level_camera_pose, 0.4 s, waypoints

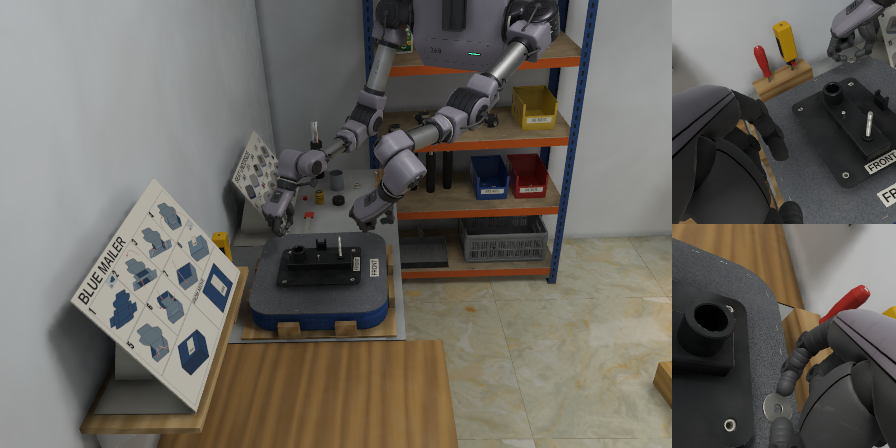R -235 980 1554, 0 100 0, -55 0 -84, 9, tips 15 29 108, 22 60 109, 5 45 64, -12 42 58, -28 39 52. L 39 803 1288, 13 95 30, 99 -10 -12, 20, tips 16 -22 108, 23 -71 110, 5 -43 74, -11 -40 66, -27 -38 60. Base. Camera 1143, -4 52 85, 100 7 0
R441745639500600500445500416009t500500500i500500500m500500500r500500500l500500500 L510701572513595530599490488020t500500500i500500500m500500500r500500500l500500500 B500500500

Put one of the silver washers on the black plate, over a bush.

R442753638500600501445500416000t501505498i500497498r500499501l500499501 L510701572513594530599490488019i500501500r500500499l500501500
